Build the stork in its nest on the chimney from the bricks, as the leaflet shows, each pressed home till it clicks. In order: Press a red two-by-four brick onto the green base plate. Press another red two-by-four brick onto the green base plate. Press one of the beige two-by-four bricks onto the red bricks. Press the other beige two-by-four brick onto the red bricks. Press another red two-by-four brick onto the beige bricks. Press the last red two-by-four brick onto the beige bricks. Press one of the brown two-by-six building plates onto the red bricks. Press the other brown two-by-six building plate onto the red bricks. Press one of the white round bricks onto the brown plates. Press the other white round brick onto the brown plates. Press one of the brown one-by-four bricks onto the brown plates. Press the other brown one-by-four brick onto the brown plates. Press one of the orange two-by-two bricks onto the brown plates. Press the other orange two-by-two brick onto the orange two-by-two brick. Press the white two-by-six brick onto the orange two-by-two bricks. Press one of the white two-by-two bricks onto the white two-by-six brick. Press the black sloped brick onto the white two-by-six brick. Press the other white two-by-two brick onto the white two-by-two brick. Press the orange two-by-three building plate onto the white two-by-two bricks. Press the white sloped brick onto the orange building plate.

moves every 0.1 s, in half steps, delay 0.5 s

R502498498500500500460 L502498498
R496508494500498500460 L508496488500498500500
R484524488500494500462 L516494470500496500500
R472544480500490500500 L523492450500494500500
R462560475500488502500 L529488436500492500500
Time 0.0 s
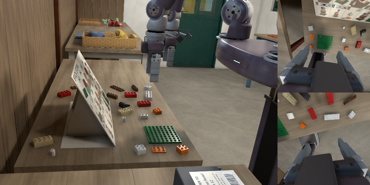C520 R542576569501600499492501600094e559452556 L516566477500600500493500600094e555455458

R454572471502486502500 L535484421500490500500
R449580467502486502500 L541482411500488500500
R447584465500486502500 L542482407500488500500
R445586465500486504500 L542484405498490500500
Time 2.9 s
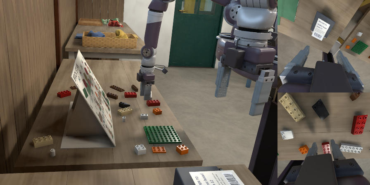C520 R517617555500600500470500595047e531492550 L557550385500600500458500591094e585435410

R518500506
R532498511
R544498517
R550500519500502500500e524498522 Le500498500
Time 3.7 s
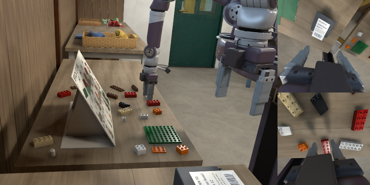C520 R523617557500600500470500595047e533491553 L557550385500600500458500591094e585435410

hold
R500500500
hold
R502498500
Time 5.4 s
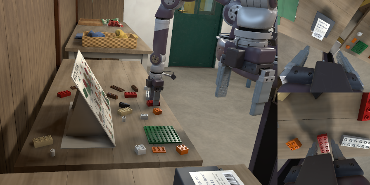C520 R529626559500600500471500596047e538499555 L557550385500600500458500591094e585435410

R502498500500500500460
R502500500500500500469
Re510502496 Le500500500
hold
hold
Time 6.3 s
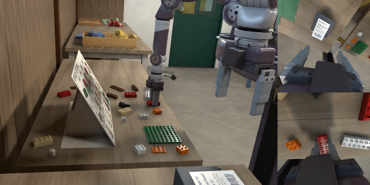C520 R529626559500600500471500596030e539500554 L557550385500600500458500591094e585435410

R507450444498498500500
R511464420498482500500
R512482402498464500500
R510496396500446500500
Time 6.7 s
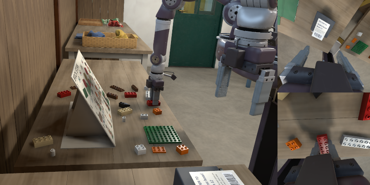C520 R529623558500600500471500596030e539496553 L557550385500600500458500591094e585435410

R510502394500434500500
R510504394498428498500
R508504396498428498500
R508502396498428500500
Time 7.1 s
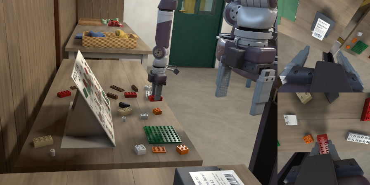C520 R531615544500600500462500592030e541488539 L557550385500600500458500591094e585435410

R510502394498428502500
R510504394498428502500
R510506396500430500500
R508508408500440500500
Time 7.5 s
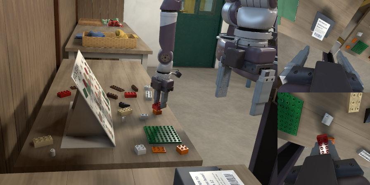C520 R533616521501600500423500563030e542489519 L557550385500600500458500591094e585435410

R509508422498454500500
R509510446498474500500
R504508470498490500500
R502506488
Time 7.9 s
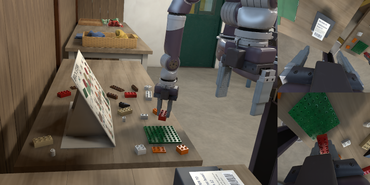C520 R535617499500600500401500514030e548491501 L557550384500600500458500591094e585435410

hold
hold
R502498502
hold
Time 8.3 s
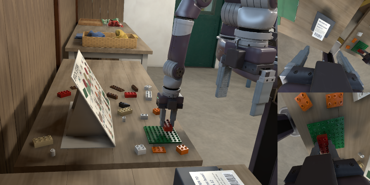C520 R537619485500600500401500487030e551494494 L557550384500600500458500591094e585435410

hold
hold
hold
hold
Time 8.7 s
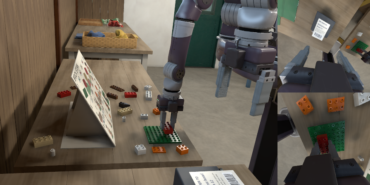C520 R537620483500600500401500486030e551495493 L557550384500600500458500591094e585435410

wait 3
R500504508
R498510512
R498514508
R500514504
R502512502
R500508500
hold
hold
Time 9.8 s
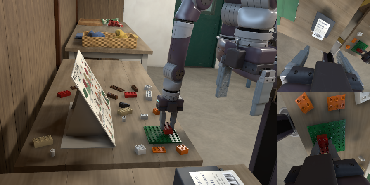C520 R536621484500600500401500486030e550496493 L557550384500600500458500591094e585435410

hold
hold
hold
hold
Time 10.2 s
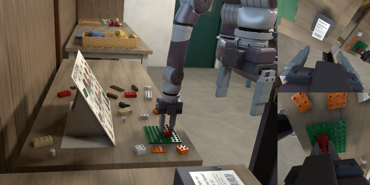C520 R536624484500600500401500486030e550499493 L557550384500600500458500591094e585435410

hold
R498502500
hold
R498504500
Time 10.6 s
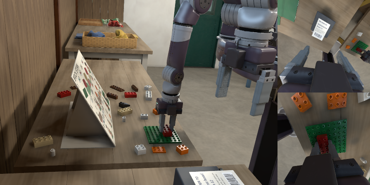C520 R536624484500600500401500486030e550499493 L557550384500600500458500591094e585435410

R500516500
R502528500
R502530502
R502518502
R502508502
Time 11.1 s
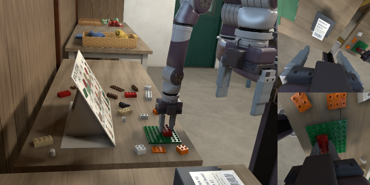C520 R536624484500600500401500486030e550499493 L557550384500600500458500591094e585435410

R502500502
R502498502
hold
hold
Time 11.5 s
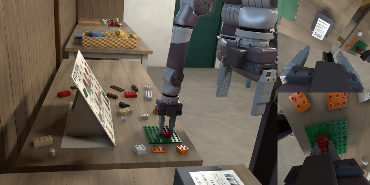C520 R536625484500600500401500486030e549500493 L558550384500600500458500591094e585435410

R502498502500500500510
R502498502500500500509
hold
hold
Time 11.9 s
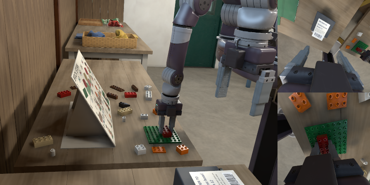C520 R536625484500600500401500486030e550500493 L557550384500600500458500591094e585435410

hold
hold
R498482510500500500540
R492464522
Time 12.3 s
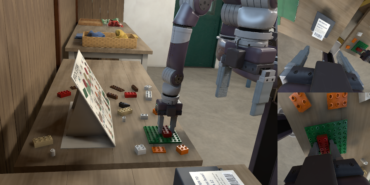C520 R536625484500600500401500486039e550500493 L557550384500600500458500591094e585435410

R483462546
R477472570
R469482589
R466490601500498500500
R464494605
R464496605502498500500
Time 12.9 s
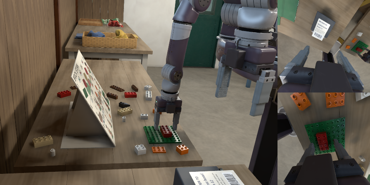C520 R535620488500600500401500485079e549494497 L557550384500600500458500591094e585435410

R464498605
R464498605504498502500
R464498605
R464498605502498500500
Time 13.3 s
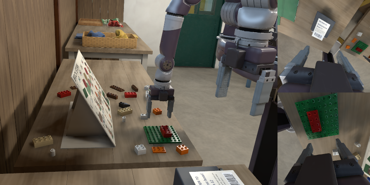C520 R527617507500600499401500485079e544492514 L557550384500600500458500591094e585435410

R464498605502496500500
R462498605
R462496605
R464496603502498502500
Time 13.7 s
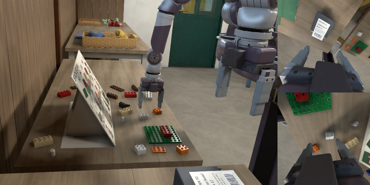C520 R520616526500600499401500483079e541492526 L557550384500600500458500591094e585435410

R464498603
R466498601502498500500
R467500591
R473504574
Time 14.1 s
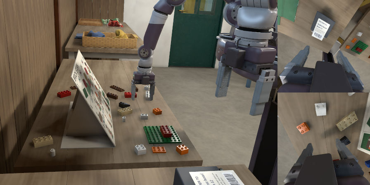C520 R512616548501600499402500481079e539495542 L557550385500600500458500591094e585435410

R483506552
R490506530
R496504512
hold
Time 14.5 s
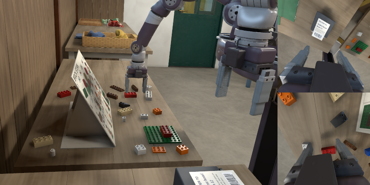C520 R503616573500600499402500480079e539502557 L557550385500600500458500591094e585435410

R502498500
hold
hold
hold
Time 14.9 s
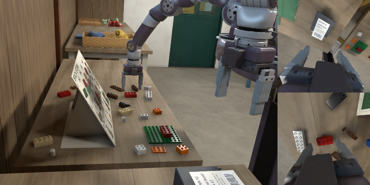C520 R499617583500600499402500480079e538507561 L557550385500600500458500591094e585435410

hold
R500498498
R500498496
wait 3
R502512500
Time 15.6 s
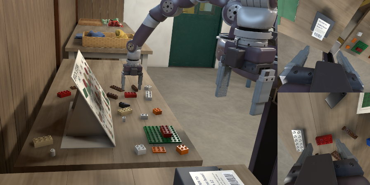C520 R499617583500600499402500480079e538507561 L557550385500600500458500591094e585435410

R502528498
R500534498
R500534500
R502524500
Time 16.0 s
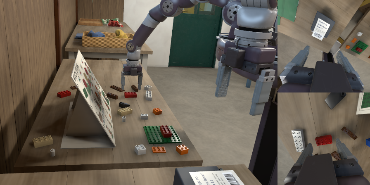C520 R499617583500600499402500480079e538507561 L557550385500600500458500591094e585435410

R502514500
R500504500502500502500
hold
hold
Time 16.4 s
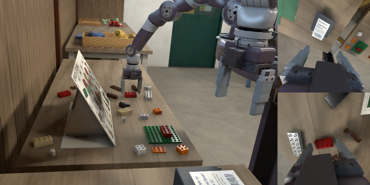C520 R499624582501600499402500480079e538512561 L557550385500600500458500591094e585435410

hold
R502498500500500500460
R502498500500500500460
R502498500500500500460
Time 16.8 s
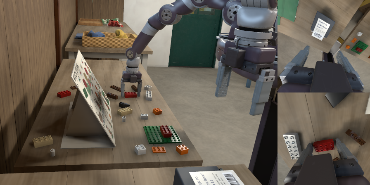C520 R499627582500600500402500480079e538516561 L557550385500600500458500591094e585435410

R502498500500500500490
R500498500500500500490
R500498500500500500490
R502498498
hold
